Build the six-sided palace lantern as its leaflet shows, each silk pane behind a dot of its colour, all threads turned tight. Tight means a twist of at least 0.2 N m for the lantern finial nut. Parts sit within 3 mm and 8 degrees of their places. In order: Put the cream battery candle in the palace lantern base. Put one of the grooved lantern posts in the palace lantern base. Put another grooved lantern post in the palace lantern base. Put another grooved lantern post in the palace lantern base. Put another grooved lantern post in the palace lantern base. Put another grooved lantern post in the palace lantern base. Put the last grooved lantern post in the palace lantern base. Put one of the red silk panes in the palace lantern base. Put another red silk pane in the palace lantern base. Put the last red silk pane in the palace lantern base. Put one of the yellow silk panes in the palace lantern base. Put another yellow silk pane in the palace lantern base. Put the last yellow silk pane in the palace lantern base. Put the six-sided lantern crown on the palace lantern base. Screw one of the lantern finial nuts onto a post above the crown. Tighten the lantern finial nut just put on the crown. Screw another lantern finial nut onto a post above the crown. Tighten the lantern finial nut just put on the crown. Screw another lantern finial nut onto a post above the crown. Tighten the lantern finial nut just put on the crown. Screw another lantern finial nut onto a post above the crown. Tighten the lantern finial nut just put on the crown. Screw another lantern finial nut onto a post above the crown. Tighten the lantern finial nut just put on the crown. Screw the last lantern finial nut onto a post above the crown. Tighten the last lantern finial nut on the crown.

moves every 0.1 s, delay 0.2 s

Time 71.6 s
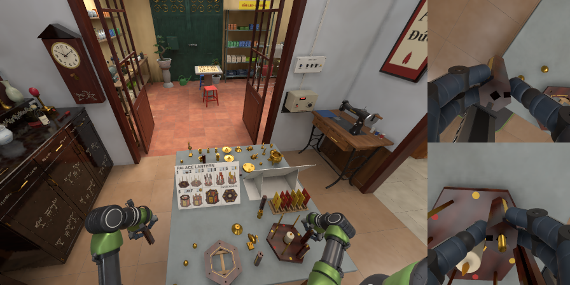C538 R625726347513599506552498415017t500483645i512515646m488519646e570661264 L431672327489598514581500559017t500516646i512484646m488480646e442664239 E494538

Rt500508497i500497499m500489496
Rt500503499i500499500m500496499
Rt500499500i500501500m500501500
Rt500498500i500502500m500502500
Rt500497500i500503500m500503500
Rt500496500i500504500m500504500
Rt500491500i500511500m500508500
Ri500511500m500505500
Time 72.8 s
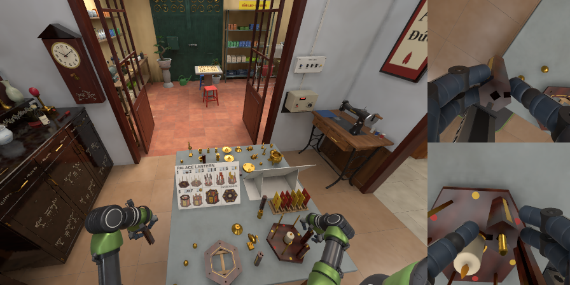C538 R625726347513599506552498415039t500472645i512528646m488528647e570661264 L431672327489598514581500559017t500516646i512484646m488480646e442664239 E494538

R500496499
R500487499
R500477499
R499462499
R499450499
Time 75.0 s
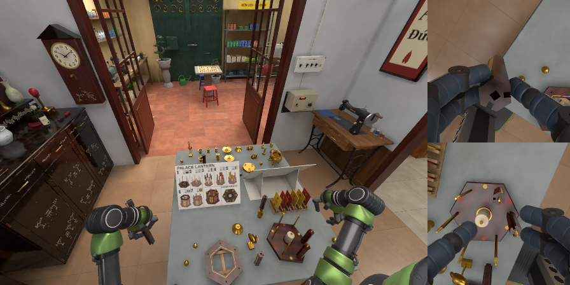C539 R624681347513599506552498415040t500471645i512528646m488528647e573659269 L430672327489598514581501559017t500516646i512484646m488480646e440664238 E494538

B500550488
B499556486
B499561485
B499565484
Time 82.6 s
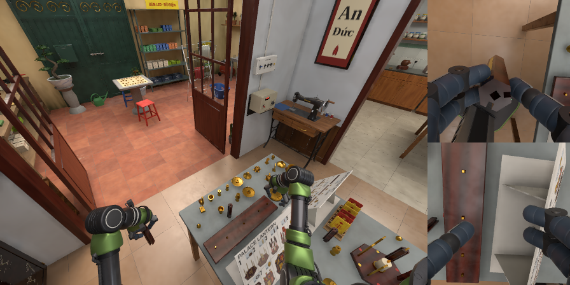C538 R575685371511599503575493434046t500468645i512531646m488531647e562658279 L431672327489598514580500560017t500516646i512484646m488480646e442664238 E494538

R441535519503490501500
R442536518504490501500
R442537517505490501500
R443537517505490501500
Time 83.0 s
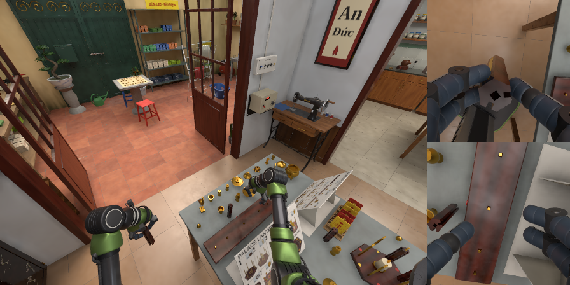C538 R554696379510599507583495444046t500468645i512531646m488531647e557657281 L431672327490598514580500560017t500516646i512484646m488480646e443664238 E494538

R447538515505491501500
R454537513505493501500
R469534509504495501500
R484528504
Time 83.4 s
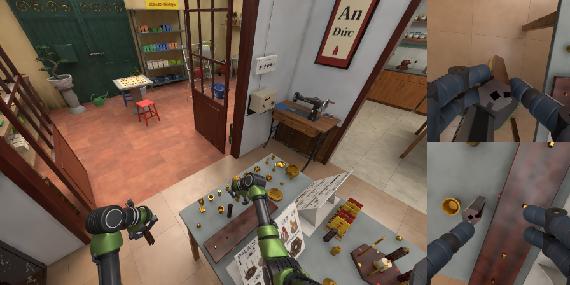C538 R532711386508599513589498455046t500468645i512531646m488531647e550655285 L432672327490598514580500560017t500516646i512484646m488480646e443664238 E494538

R495518500
hold
hold
hold
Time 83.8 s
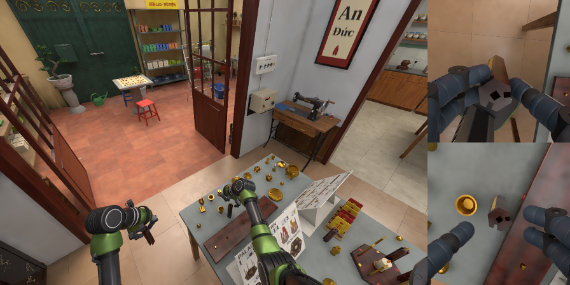C539 R526720387507599515591500458046t500468645i512531646m488531647e549655286 L432672327490598514580500560017t500516646i512484646m488480646e443664238 E494538

hold
hold
hold
R501499500
hold
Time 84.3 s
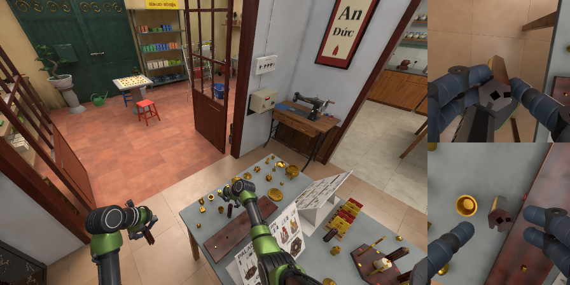C539 R526720388507598516591500458046t500468645i512531646m488531647e549655286 L432672327490598514580500560017t500516646i512484646m488480646e443664238 E494538

hold
hold
R500506498500499500500t500504500i500496500m500495500
R500514497500498500500
R500520497t500504500i500496500
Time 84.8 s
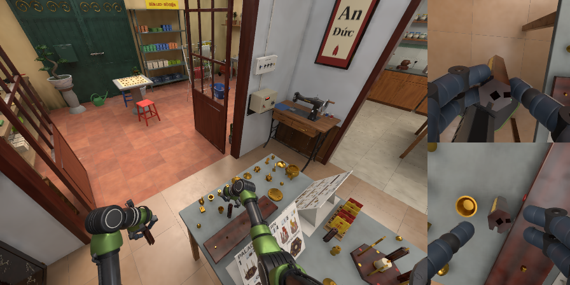C538 R526721388507598516591500458046t500468645i512531646m488531647e549655286 L432672327490598514580500560017t500516646i512484646m488480646e443664238 E494538

R500522498
R500520499t500506499i500495500m500495499
R500518499t500502500i500499500m500498500
R501511498t500506499i500495499m500495499
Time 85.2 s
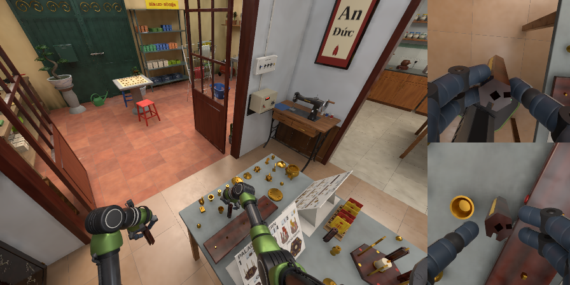C539 R526728387507599516592500460035t500473645i512526646m488525647e549654288 L432672327490598514580500560017t500516646i512484646m488480646e443664238 E494538

R501505498t500498500i500501500m500502500
Rt500498501
hold
hold
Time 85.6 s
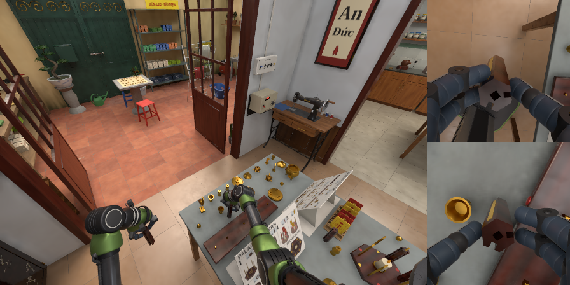C539 R526731387507599516592500460031t500476645i512524646m488523646e548653288 L432672327490598514580500560017t500516646i512484646m488480646e443664238 E494538

Rt500504500i500497500m500496500
Rt500505500i500496501
Rt500505500
Rt500505500i500495500m500496500
Rt500505500i500494500m500496501
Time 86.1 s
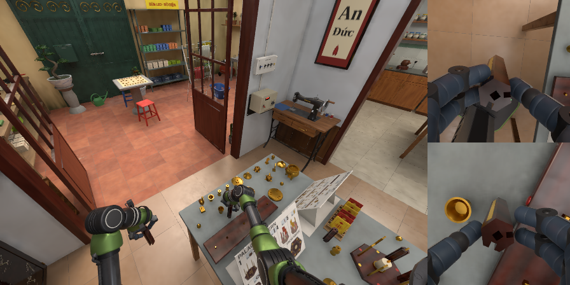C539 R526731387507599516592500460027t500478646i512522647m488521646e548654288 L432672327490598514580500560017t500516646i512484646m488480646e443664238 E494538

Rt500505500i500494500m500496500
Rt500503499i500498499m500499499
Rt500507497i500495498m500495498
Rt500512495i500492497m500491497
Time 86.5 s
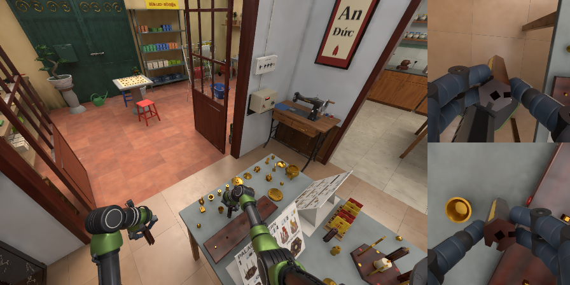C538 R526731387507599516592500460022t500481646i512519647m488520647e549654288 L432672327490598514580500560017t500516646i512484646m488480646e443664238 E494538

Rt500513495i500490497m500490497
Rm500488496
Ri500491497
Rt500510497i500493498m500490497
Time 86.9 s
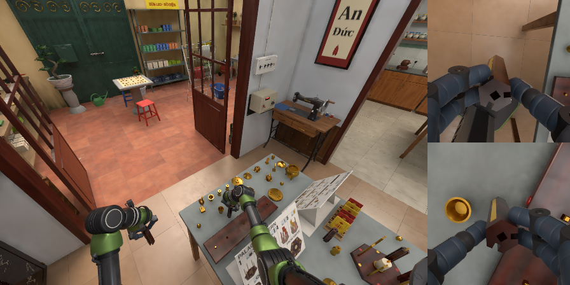C539 R526731387507599516592500460019t500483645i512517646m488520647e548654288 L432672327490598514580500560017t500516646i512484646m488480646e443664238 E494538

Rt500508497i500495498m500491497
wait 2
R500488499
R500476499
R500461499
